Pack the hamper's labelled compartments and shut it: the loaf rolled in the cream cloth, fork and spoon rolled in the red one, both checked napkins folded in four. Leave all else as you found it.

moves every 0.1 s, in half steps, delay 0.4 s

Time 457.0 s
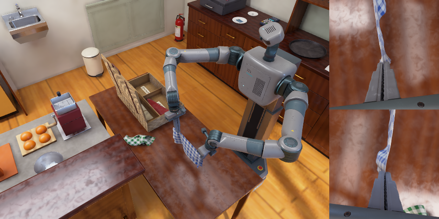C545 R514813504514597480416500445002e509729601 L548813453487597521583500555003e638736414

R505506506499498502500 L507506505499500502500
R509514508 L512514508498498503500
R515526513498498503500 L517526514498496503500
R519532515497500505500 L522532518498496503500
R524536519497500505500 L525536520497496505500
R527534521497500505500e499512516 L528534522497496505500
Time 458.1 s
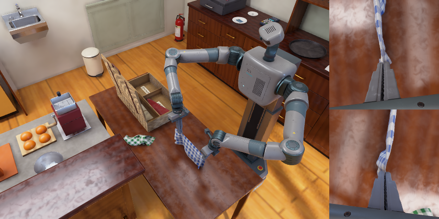C545 R518821507510597478417496444002e508732604 L552821457483597518582504558003e641739413

R532532524e499516509 L533532526497498505500
R533532523499500502500 L533532523
R533532523 L532532520498500503500
R533532523499500502500 L532532520498500503500
R533534523499500502500 L533534523498500503500
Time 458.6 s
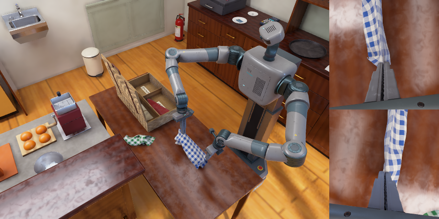C545 R525828512507597475417492445002e508735609 L559828462479597515581509558002e645742411

R532534524 L535534524498498503500
R532534524 L533532523497498505500
R535532524501500503500 L533532523496498502500e504518501
R535530524e505550511 L535532524496500502500
R537530523503500502500e509582523 L536530522494500501500
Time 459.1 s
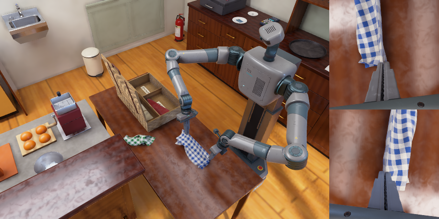C545 R531835517506597475417491446002e508739611 L566835467476596513580512559002e648747411

R535530524e514602532 L535530524
R533530526503500502500e521610534 L536530525496498499500
R532528524e523598530 L535528524496498499500
R530524520e521578522 L530524520
R521518515501500503500e516554516 L523518516497500501500
